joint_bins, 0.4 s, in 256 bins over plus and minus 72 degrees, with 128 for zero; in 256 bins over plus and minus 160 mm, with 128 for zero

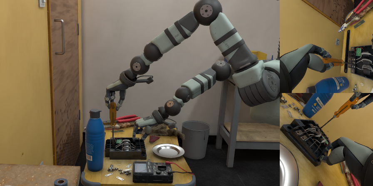R joints 88 -19 61 61 18 21 -58, 523 265 31, 22 22 -95, 64 70 31, 7, tips 13 25 104, 13 51 106, 6 38 53, -9 36 46. L joints 150 10 -20 105 -5 -4 -21, 545 384 198, 1 19 -98, -100 -4 -2, 16, tips 12 -25 104, 20 -51 105, 5 -56 105, -9 -36 47. Torso joints 548. Camera -260 1230 566, 61 -75 -26, -77 -63 3

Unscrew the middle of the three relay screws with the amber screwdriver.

128 128 128 128 128 128 128 0 128 128 128 128 128 128 128 128 128 128 128 128 114 109 140 112 172 100 196 2 128 128 128 128 128 128 128 128 128 128 128 128 128
